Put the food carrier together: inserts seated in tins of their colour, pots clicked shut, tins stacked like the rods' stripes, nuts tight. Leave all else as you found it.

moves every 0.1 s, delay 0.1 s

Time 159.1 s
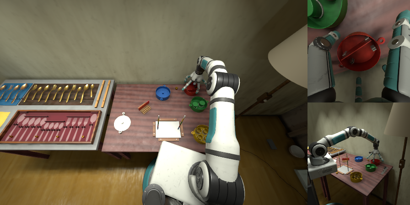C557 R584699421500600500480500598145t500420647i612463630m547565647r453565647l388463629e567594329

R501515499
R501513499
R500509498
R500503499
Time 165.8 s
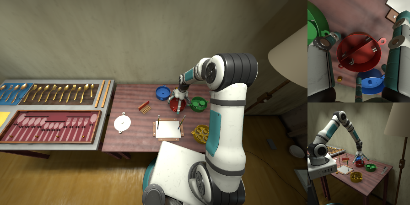C557 R547699379500600500411500546140t500422647i610464632m546563647r455563647l389464630e549560311

R501498499t500502500i503499497m499500500r501499500
R501497499t500506500m497497500r503496500l499500499
R501494499t500509500m495494500r505494500
R500492499t500510500m494492500r506492500
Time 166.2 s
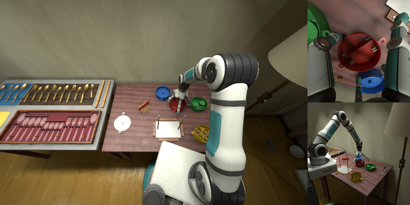C557 R547698379500600500411500546131t500427647i610464632m544560647r457559647l388464629e549560310

R498490499t500508500i503499497m494491500r506491500
R494490499t500506500m494491500r506491500
R490491498500501500500t500504500m494491500r507491500
R486493498500502500500t500505500m493491500r507491500
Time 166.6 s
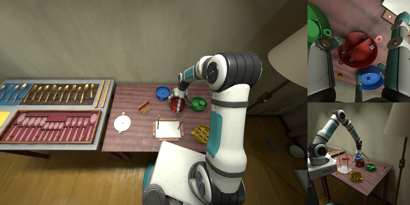C557 R544694379500600500411500546108t500436647i610464632m536550647r464549647l387464629e548558308

R482495498500503500500t500506500m493491500r507490500
R479496498500503500500t500508500m493491500r507490500
R477497498500503501500t500508500m493491500r507490500
R476497497500504501500t500509500m493490500r507490500
